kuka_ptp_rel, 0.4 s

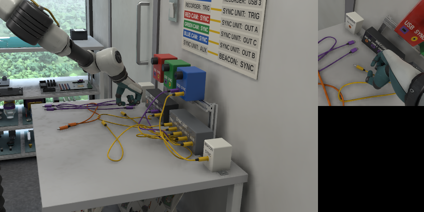R joints -28 62 88 40 -31 52, 332 -585 44, 4 16 -99, 82 -57 -6, 6, tips 18 32 106, 18 63 108, 7 44 74, -10 40 66, -21 39 59. Torso joints 440. Base. Camera -856 -1208 494, 88 36 -31, 39 -92 3

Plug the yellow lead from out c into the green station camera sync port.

PTP_REL {A1 1.97, A2 -1.53, A3 -0.49, A4 1.23, A5 -1.15, A6 -3.57}
